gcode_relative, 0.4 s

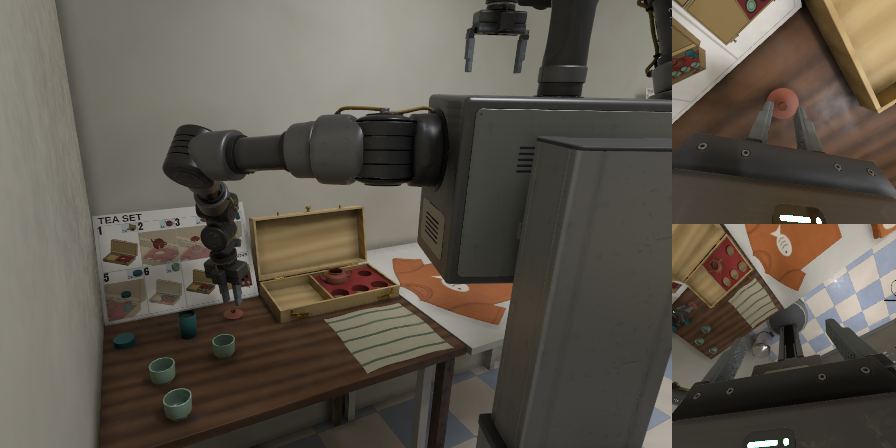R 452 -65 673, 0 0 -100, 0 -100 0, 110. L 471 585 56, 15 -8 -98, -47 -89 0, 30. Base. Camera -597 385 619, 95 -7 -31, -7 -100 2

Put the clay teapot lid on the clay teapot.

T2 G91 G1 X-0.6 Y-0.1 Z-23.1 A0.0 B0.0 C0.0 S0.4
